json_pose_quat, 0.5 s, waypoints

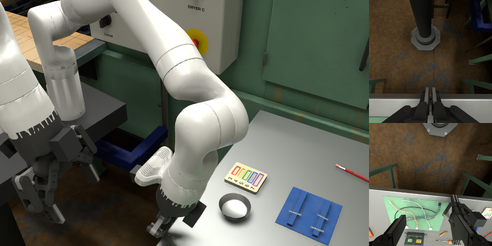R 517 18 963, 33 8 -94, -24 97 0, 85. L 582 149 803, -31 -4 -95, -12 99 0, 3. Camera 917 -212 1443, -48 62 -62, 79 61 0
{"right": {"position": [0.517, 0.018, 0.963], "rotation": [0.172, -0.120, 0.978, 0.020], "gripper": 0.085}, "left": {"position": [0.582, 0.149, 0.803], "rotation": [0.158, 0.061, -0.985, 0.011], "gripper": 0.003}}

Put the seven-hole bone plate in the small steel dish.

{"left": {"position": [0.597, 0.155, 0.822], "rotation": [0.164, 0.104, -0.981, 0.017], "gripper": 0.000}}
